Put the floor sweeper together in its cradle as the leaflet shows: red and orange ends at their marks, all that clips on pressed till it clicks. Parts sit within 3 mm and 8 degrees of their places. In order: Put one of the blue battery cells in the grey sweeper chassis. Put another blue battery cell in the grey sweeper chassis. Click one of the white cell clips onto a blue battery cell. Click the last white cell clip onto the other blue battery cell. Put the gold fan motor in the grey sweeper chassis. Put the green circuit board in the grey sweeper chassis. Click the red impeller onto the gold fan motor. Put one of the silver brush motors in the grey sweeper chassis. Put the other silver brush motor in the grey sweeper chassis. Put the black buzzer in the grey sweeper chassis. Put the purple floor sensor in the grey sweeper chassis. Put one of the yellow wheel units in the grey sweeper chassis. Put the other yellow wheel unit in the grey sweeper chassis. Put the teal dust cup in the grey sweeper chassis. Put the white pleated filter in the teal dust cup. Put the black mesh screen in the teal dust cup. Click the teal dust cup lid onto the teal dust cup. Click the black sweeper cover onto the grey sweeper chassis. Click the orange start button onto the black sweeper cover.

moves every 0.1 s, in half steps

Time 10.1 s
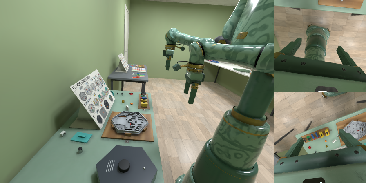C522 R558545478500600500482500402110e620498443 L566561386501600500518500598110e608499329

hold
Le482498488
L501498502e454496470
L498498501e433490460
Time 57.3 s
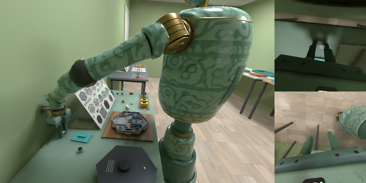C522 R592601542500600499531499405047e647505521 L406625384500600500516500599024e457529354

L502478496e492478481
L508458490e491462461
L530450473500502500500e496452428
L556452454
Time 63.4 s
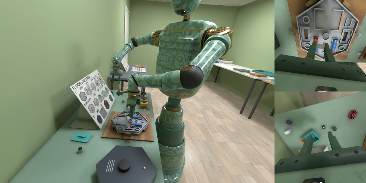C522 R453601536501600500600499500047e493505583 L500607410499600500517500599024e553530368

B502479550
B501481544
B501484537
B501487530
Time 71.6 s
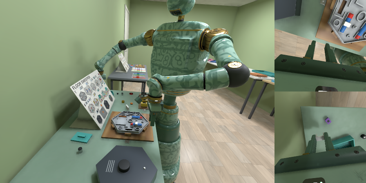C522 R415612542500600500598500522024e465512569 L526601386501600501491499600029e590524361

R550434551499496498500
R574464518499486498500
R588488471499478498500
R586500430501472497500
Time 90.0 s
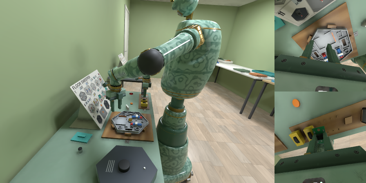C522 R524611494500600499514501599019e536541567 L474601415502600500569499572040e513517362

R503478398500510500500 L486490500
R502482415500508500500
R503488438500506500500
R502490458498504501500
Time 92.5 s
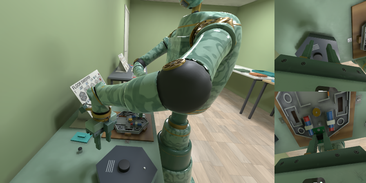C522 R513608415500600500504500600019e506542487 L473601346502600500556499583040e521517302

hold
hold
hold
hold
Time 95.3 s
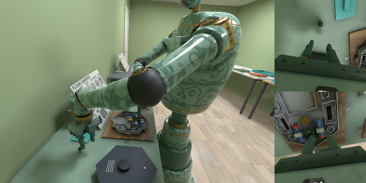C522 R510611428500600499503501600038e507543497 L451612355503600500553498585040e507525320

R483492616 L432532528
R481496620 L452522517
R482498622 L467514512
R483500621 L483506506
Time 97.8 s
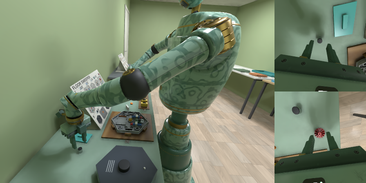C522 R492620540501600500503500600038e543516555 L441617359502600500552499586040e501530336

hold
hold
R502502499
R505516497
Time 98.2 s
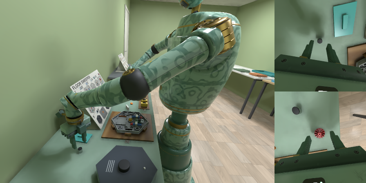C522 R492620541500600500503500600059e543516555 L441617359502600500552499586040e501530336

R507532496500498500500
R505536497
R502530496
R502516499
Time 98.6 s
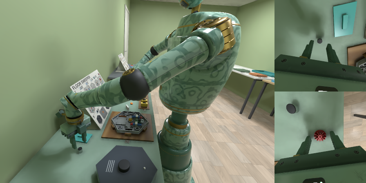C522 R493627540500600500502500600059e541520553 L441617359502600500552499586040e501530336

hold
R500500500
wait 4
L502500499
hold
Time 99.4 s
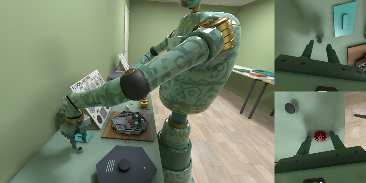C522 R493628540500600500502500600059e541521553 L441617359502600500552499586040e501530336

hold
hold
R500498500500500500460
R500498500500500500460
R502500499500500500460
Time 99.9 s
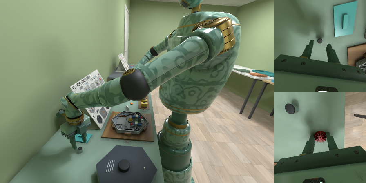C522 R493628540500600500502500600036e541521553 L441617359502600500552499586040e501530336

R502500499500500500490
R502500499500500500490 L502498499
R501500502500500500490
R500488500
R501468497
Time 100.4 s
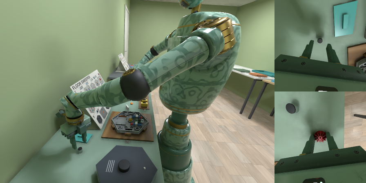C522 R493626540500600500502500600036e541520553 L441617359502600500552499586040e501530335

R502448484500502500500
R502434463
R503434436500504500500
R504446407499506498500
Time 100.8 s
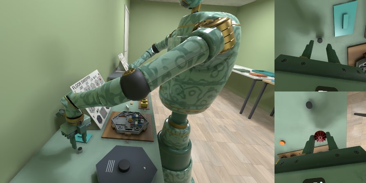C522 R493612529499600500505500600036e544514556 L441617359502600500552499586040e501530335

R503464388499508498500
R504482378499508498500
R505492375500508500500e446526468
R506498377500506500500
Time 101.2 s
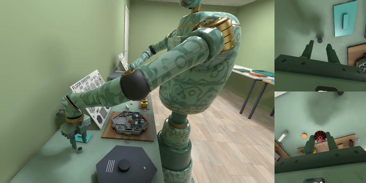C522 R494609504500600500511500599036e536518552 L441617359502600500552499586040e501530335

R506498377499506498500
R506500377499508498500
R506500377500508500500
R506500377498508501500
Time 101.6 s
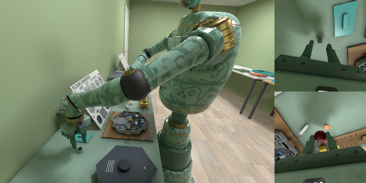C522 R495609477500600500516499599036e523526540 L441617359502600500552499586040e501530335

R506498377498508501500
R506498377500508500500
R504498378500508500500
R504498378498508501500
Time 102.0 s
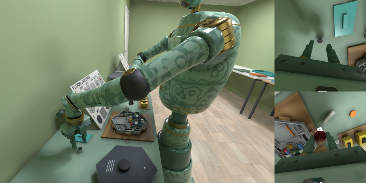C522 R496609450500600500522500598036e511534521 L441617359502600500552499586040e501530335

R507500379498506501500
R507502379498506501500
R505504387498508501500
R505506401
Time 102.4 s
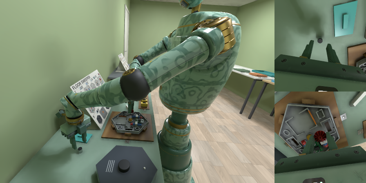C522 R497610425500600500527500596036e504538498 L441617359502600500552499586040e501530335

R504510426498504501500
R503516453
R501514476500502500500
hold
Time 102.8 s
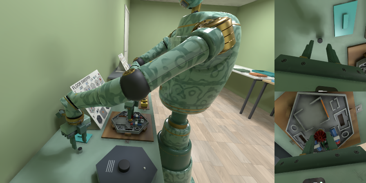C522 R497613416500600500529500596036e505541486 L441617359502600500552499586040e501530335

hold
R501500502
hold
R499504503 L500510500500502500500
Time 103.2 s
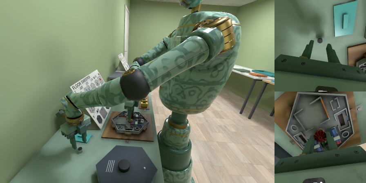C522 R497613416500600500529500596036e505541485 L441617359502600500552499586040e501530335

R496510505501502502500 L497528499498502501500
R497512507 L498538501
R501508502 L501536502
R504502499 L501524502
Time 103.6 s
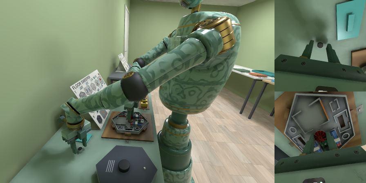C522 R497615417500600501530500596036e505542486 L441624359501600499552500585040e501533341

hold
R503504501 L502502499
R498512501
R498512501
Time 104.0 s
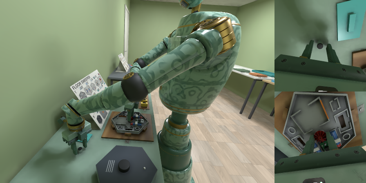C522 R497616417500600501530499596036e506542485 L441625359501600499553500585040e501534342

R500506500
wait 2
R500508500
R500512500
R501514502
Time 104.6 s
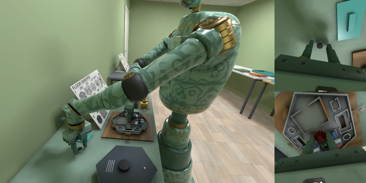C522 R497617416500600501529500596036e506542485 L441625359501600499552500585040e501534342

R501516502
R499516503
R499514503
R499508503
R499500503
R501498502
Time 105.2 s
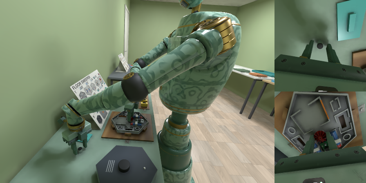C522 R497617417500600500529500596036e506542485 L441625359501600499552500585040e501534342

R500496500 L500498500
R500498500
R500502500
R500504500
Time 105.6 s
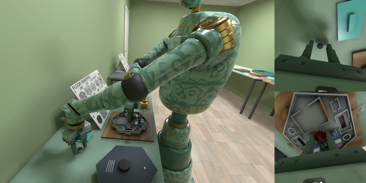C522 R497616417500600501530500596036e506542485 L441625359501600499552500585040e501534342

hold
hold
R501502502500500500510 L500500500500500500460
R501502502500500500505
hold
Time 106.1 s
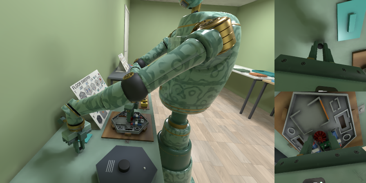C522 R497617417500600501529499596042e506543485 L441625359501600499553500585017e501534342

hold
R500488500
R500468500
R496464519500498500500 L501488502
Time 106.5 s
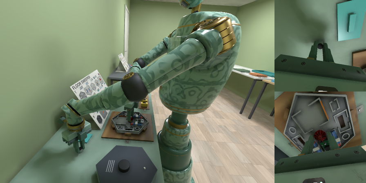C522 R497614417500600501530500596041e505541486 L441625359501600499552500585017e501534343

R489478557500492500500 L504466502
R481492591500488500500 L518448510
R477502611500486500500 L544438524e514464426
R475506619500484500500 L571444540e520466428
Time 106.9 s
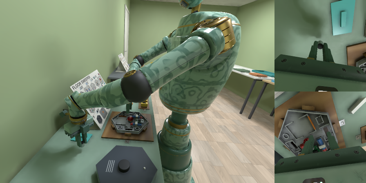C522 R493611434499600500522500598041e505538503 L445615361500600499552501585017e502529331

R473506620502484499500 L596460552502500499500e523478440
R473506620501484497500 L610478559e522490457
R475506619499484498500 L613490563
R473506620500484500500 L614498564
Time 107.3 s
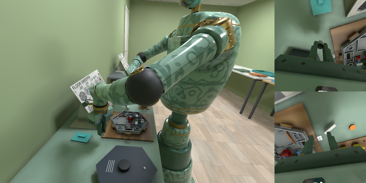C522 R487613460500600500510500600041e512533523 L467610373500600500552500585017e507526321

R473506620502484499500 L616500565
R473506620502484499500 L615502563502500499500
R473506620500484500500 L614504564
R475506619500484500500 L606508560
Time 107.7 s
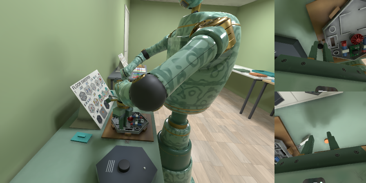C522 R481614486501600500498500600041e520527537 L491610387500600500552500585017e509530322

R475504619500484500500 L590512551
R473504620501484502500 L568516539
R473506620501484502500 L544520524
R477506611500486500500 L523516514
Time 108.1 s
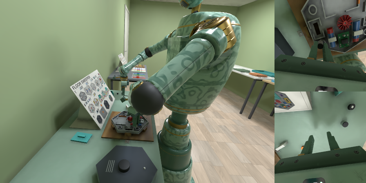C522 R475615512500600500486500599041e527523545 L506613396501600500552500585017e510537327

R480504597500486500500 L509508506
R483502576502490499500 L503502501
R489502553503492501500
R494500530
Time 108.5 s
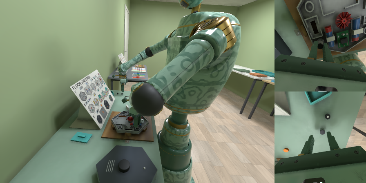C522 R472616529501600500478500598041e529523547 L508614396501600500552500585017e510538328

hold
R499500503500500500500
hold
hold
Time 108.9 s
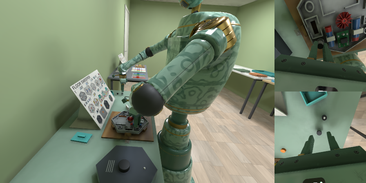C522 R471617531501600500477500597041e529523547 L508614396501600500553500585017e510538328

R502518496 L504504499
R501534494 L509510499501500497500
R501538494 L504508499
R501530497 L498502501
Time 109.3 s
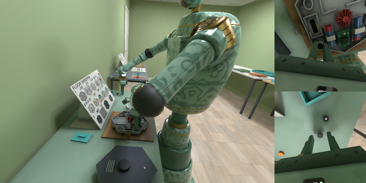C522 R471622530501600500477500597041e528526544 L509616396502600500553499585017e510538328

R499516498 L498500501
L500502500
L502508499
L502514499
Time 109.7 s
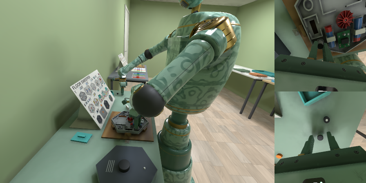C522 R471624530501600500477500597041e528527543 L508617396502600500552499585017e511539328

L503512501
hold
hold
hold
R502500499498500501460 L500498500500500500515
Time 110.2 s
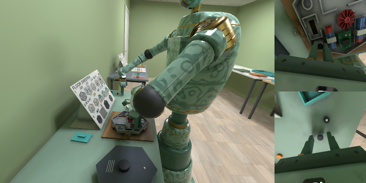C522 R471624530501600500477500597041e528527543 L508618397502600500552499585017e511540329

hold
R500500500500500500500
R500498500 L502500499
L501490497
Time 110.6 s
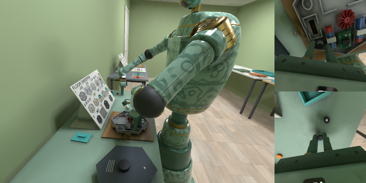C522 R471625530501600499477501597017e528527543 L508618397502600500552499585032e511539328

L501474497
R502488499 L505456485
R502468496 L510446460498498501500
R509450480500498500500 L513446444
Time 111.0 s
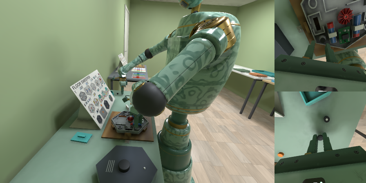C522 R471621530500600500477500597017e529525545 L509610392502600500552499585032e511535323

R520440454500496500500e511464524 L514452438500498500500
R530444425500494500500e508468519 L513462446
R541460402499494498500e499484506 L510474460
R545478387499492498500 L506484477
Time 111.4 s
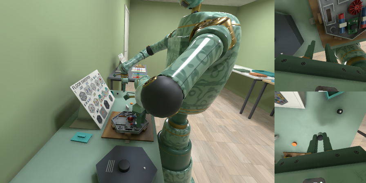C522 R477610515500600500474500596017e530520548 L512601381502600500551499586032e516527312

R547492381499490498500
R548498380499490498500
R549500382499492498500
R548500380500492500500
